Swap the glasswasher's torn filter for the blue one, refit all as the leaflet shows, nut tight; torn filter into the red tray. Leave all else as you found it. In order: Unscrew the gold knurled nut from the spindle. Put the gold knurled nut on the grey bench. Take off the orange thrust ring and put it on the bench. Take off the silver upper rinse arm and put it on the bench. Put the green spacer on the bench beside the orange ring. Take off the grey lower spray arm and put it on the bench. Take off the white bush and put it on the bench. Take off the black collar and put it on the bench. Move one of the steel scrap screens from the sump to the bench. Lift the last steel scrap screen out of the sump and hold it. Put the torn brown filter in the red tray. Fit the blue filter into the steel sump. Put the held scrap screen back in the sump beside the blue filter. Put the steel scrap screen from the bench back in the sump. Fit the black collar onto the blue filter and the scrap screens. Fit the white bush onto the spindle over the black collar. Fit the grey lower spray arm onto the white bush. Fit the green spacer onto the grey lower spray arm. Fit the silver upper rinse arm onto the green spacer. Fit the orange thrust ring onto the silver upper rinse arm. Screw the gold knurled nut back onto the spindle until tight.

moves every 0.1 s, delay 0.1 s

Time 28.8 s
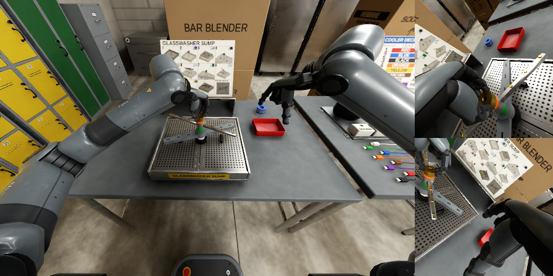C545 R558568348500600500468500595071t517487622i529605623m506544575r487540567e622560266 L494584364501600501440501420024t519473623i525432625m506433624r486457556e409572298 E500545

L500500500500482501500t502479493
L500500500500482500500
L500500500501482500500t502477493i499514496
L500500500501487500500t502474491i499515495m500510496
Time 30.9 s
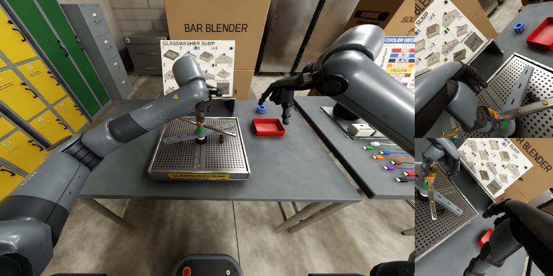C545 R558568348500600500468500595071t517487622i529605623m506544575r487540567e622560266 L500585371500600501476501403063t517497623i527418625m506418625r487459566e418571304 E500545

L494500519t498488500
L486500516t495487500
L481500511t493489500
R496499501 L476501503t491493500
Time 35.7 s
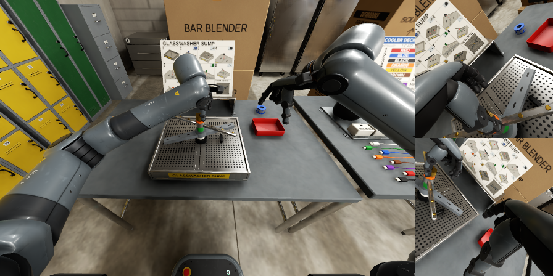C545 R558568348500600500468500595071t517487622i529605623m506544575r487540567e622560266 L500584373500600501476501403063t521498623i527418625m506418625r487459567e419569305 E500545

L488500515t497485500
L481500510
R497500500 L479501502t493496500
L481501494t491502500
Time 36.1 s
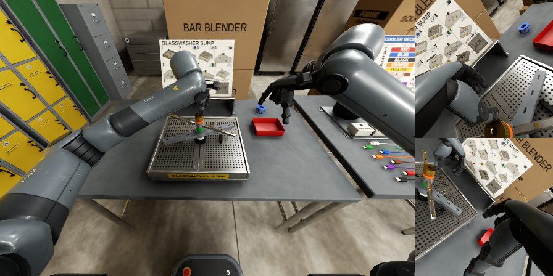C545 R558568348500600500468500595071t517487622i529605623m506544575r487540567e622560266 L496584377500600501476501403043t523478623i527418625m506418625r487459567e419568305 E500545

L487501488t492508500
L494502483t494512500
R501499498 L503501483t497514500
L511501485t500514500
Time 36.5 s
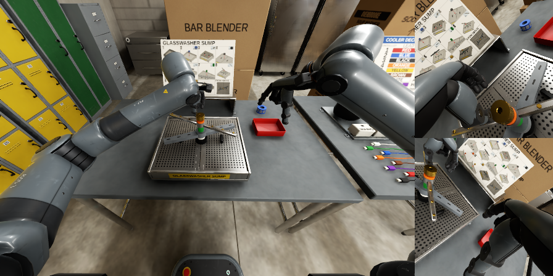C545 R558568348500600500468500595071t517487622i529605623m506544575r487540567e622560266 L492584373500600501476501403046t512480623i527418625m506418625r487459567e415570302 E500545

R502500499 L517500491t503511500
R503500500 L520499498t506507501
L518499506t508501501
L514500513t509495501
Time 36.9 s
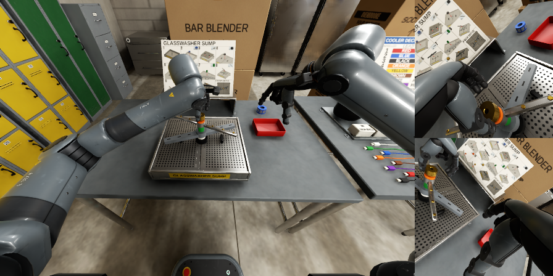C545 R558568348500600500468500595071t517487622i529605623m506544575r487540567e622560266 L498584370500600501475501403064t511499623i527418625m506418625r487459567e417570304 E500545

R501501501 L506500517t507490501
L497501519t502487500
R497500501 L487500515t498489500
L481500509t496492500
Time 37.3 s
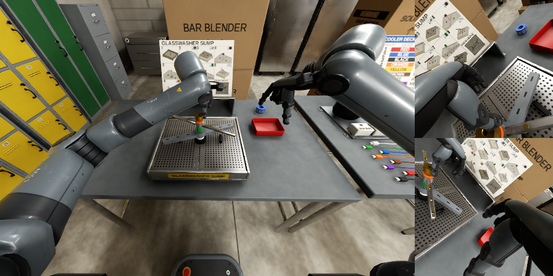C545 R558568347500600500468500595071t517487622i529605623m506544575r487540567e621560265 L499584376500600501476501403056t524490624i527418625m506418625r487459567e421569305 E500545

R497499500 L478501501t494498500e485499494
L480501493t492504500
L487501487t494509500
L496501483t496511500
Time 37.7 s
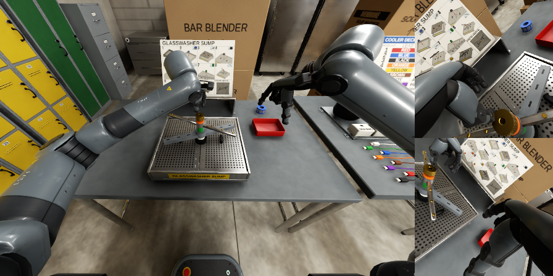C546 R558568348500600500468500595071t517487622i529605623m506544575r487540567e622560265 L492584376501600501476501403045t516480623i527418625m506418625r487459567e417569303 E500545

R502500499 L505501482t499510500
L511501483t501506501
L510500483t503503501
R501500500 L504498483t503500501
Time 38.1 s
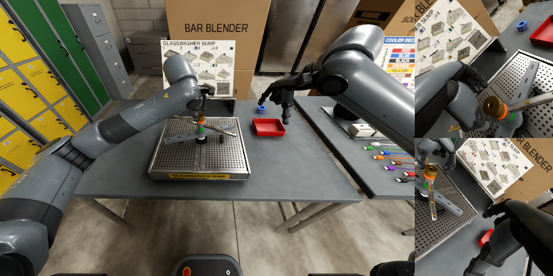C545 R558568348500600500468500595071t517487622i529605623m506544575r487540567e622560266 L494584369501600501476501403057t514492623i527418625m506418625r487459567e414570302 E500545

L499497487t502498500
Lt501497500
R499500500 Lt501497500
L500500500
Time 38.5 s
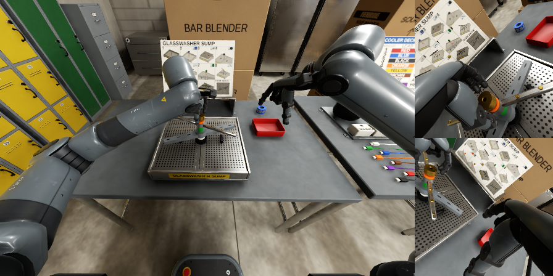C545 R558568348500600500468500595071t517487622i529605623m506544575r487540567e622560266 L494583364501600501476501403056t516490624i527418625m506418625r487459567e413571301 E500545

R500500500 Lt501500500i500501500m500501500
Lt500496500i500505500m500505500
hold
L499500500t500495500i500505500m500506500
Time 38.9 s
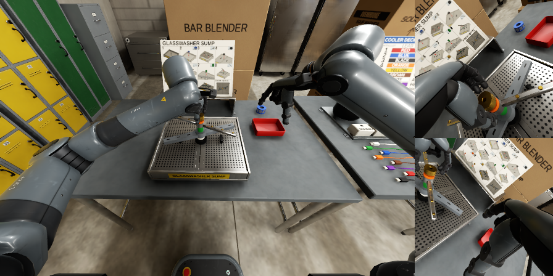C545 R558568348500600500468500595071t517487622i529605623m506544575r487540567e622560266 L494583364500600501476501403051t517488624i526421625m506420625r487459567e413571301 E500545

Lt500496500i500505500m500506500
Lt500496500i500505500m500506500
Lt500496500i500505500m500506500
Lt500496500i500505500m500506500
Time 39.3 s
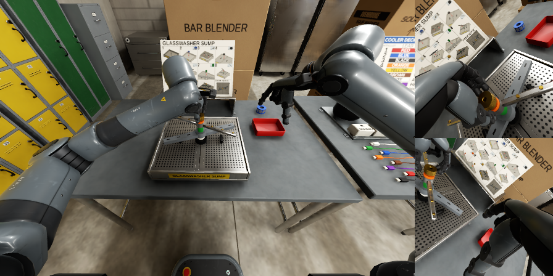C545 R558568348500600500468500595071t517487622i529605623m506544575r487540567e622560265 L494583364500600501476501403039t517483624i526427625m506427625r487459567e413571301 E500545

Lt500495500i500505500m500506500
Lt500495500i500505500m500506500
Lt500495500i500502500m500501500
Lt500495500i500499500m500500499
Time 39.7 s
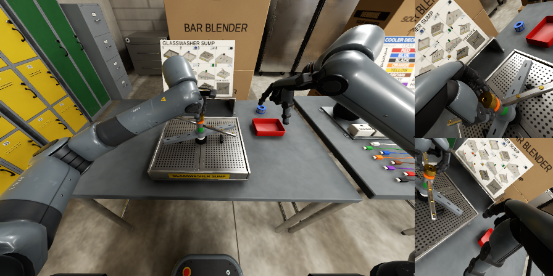C545 R558568348500600500468500595071t517487622i529605623m506544575r487540567e622560265 L494583364500600501476501403029t517478624i525432625m506433625r487459567e413571301 E500545

Lt500494499i500503499m500505498
Lt501485496i499509498m500510496r500500497
Lt502477492i499514496m500515494
Lt503475492i499514496m500515494r500500497
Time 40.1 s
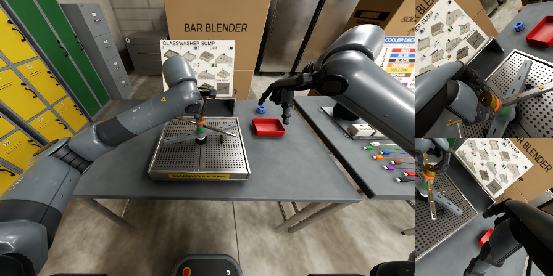C545 R558568348500600500468500595071t517487622i529605623m506544575r487540567e622560265 L494583364500600501476501403026t517476624i525432624m506434625r487459565e413571301 E500545

Lt502478494i499512497m500512496r500500497
Lt502483496i499510498m500510497r500500497
Lr500500497
Lr500500497
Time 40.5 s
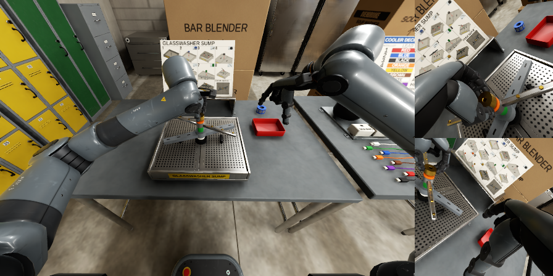C545 R558568348500600500468500595071t517487622i529605623m506544575r487540567e622560265 L494583364500600501476501403025t516476623i525433625m506434625r487459562e413571301 E500545

hold
Lt502482495r500499497
hold
hold
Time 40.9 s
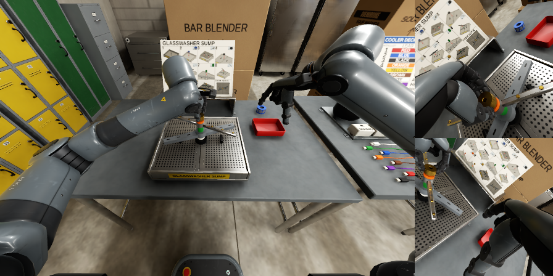C545 R558568348500600500468500595071t517487622i529605623m506544575r487540567e622560265 L494583364500600501476501403025t516476623i525433625m506434625r487459558e413571301 E500545

L500499499r500499499
L500497499
L500495499
L500493499t503480495i499511497m500512496r500499499
L500493499t503482495i499510497m500510496
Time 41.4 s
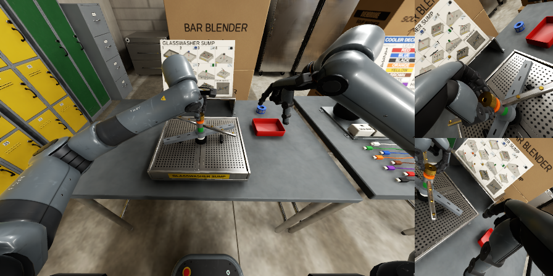C545 R558568348500600500468500595071t517487622i529605623m506544575r487540567e622560265 L494583364500600501476501403025t516475623i525433625m506434625r486458557e413571301 E500545

Lt503480495i499511497m500512496
Lt502482495i499510497m500510496
hold
hold
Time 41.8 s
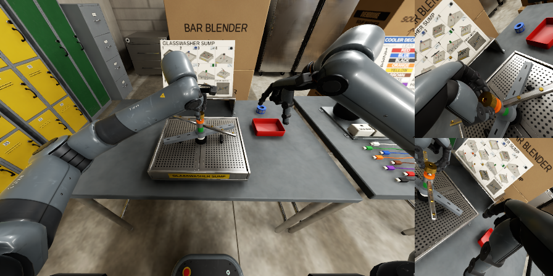C545 R558568348500600500468500595071t517487622i529605623m506544575r487540567e622560266 L494581364500600501476501403025t517476623i525433625m506435625r486457556e413570302 E500545

R487502503t500503501i499492502 L500495500
R474503507500499500500t500508502i499486502 L500491500
R463504511500498500500t500512502i499484501 L499489500t502480494
R456506513500498500500t500510501i499489500 L496488500
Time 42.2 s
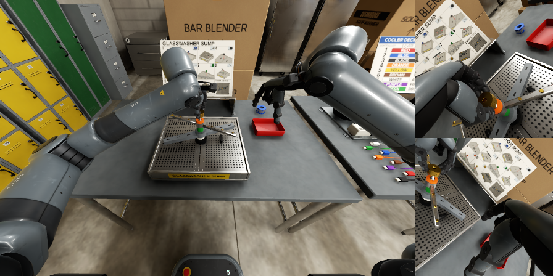C545 R550569350500600500467500595061t517492623i528595625m506544575r487540567e620560270 L494579364500600501476501403025t517476623i525433625m506435625r486457556e413569302 E500545

R453506513500498500500t500511500i499490500 L484490499t502477494i499511497m500511496
R453506513501498500500t500510500i499489500 L470494497t503475493i499512496m500512495
R452506512501498500500t500510500i499489500 L458500495t503474492i499513496m500513495e469501480
R452506512501498500500t500510500i500496500 L451504495500499500500
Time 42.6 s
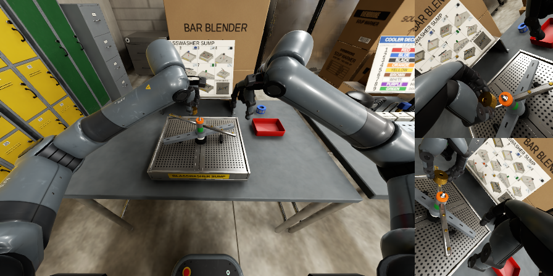C545 R530572356500600500465500593040t517505624i527581625m506544575r487540567e608563286 L485575363500600501476501403025t517476623i525434624m506435625r486457556e409568300 E500545

R453506513501498500500t500509500i500497500 L449507495
R454506513500498500500t500500499i500495499 L450508495
R455506512500498500500t500512498i498481496m500500498r500500498 L451508495
R457506512t499500500i500499500m500500499r500500499 L451508495
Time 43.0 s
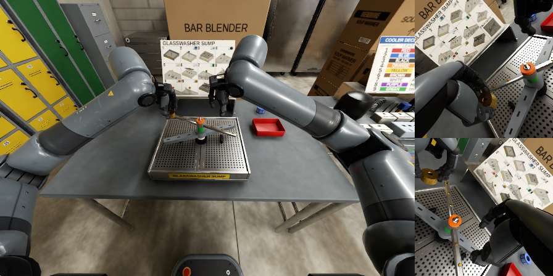C545 R510575362501600499462501592030t517513624i526574625m506544575r487540567e594563299 L463579362501600501477502403024t517475623i525434624m506435625r486457556e394570287 E500545

R466504509501499501500t500502500i500502500 L451508495499499501500
R478503506t500499501i501510502m500500501r500500501 L452511495
R490501503501499501500 L457520495
Rt500501500 L462529496
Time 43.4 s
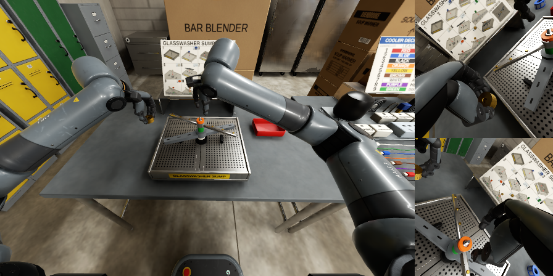C545 R497577366501600500460501592026t517516624i526574625m506544574r487540566e582563305 L441584360500600501478501403024t517475623i525434624m506435625r486457556e383570272 E500545

R501500500 L469537498
L474543498500499500500
L477545498
L478545498e497508481
